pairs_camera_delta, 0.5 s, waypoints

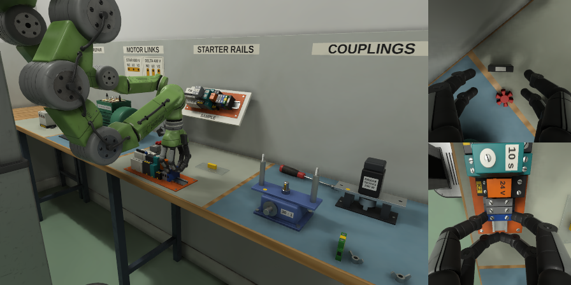R -134 94 975, 1 96 29, 62 -24 75, 33, tips 19 -24 146, 18 25 146, -18 5 140, -18 -5 140. L -228 -58 1418, 15 93 34, 23 30 -93, 81, tips 19 48 147, 18 -48 147, -18 -48 147, -18 48 147. Base. Camera 439, 1 -95 -30

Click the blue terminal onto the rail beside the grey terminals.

R: position x=+0 y=-1 z=-1 rotation rx=+0.1 ry=+0.0 rz=+0.0 grip=+5 thumb thumb_x=+0 thumb_y=-3 thumb_z=+0 index index_x=+0 index_y=+2 index_z=+0 middle middle_x=+0 middle_y=+2 middle_z=+1 ring ring_x=+0 ring_y=-2 ring_z=+0 | L: position x=+0 y=+0 z=+0 rotation rx=+0.0 ry=-0.4 rz=+0.0 grip=-1 thumb thumb_x=+0 thumb_y=+0 thumb_z=+0 index index_x=+0 index_y=+0 index_z=+0 middle middle_x=+0 middle_y=+1 middle_z=+0 ring ring_x=+0 ring_y=+0 ring_z=+0 | base forward=+0 left=-1 turn_left=+0.0
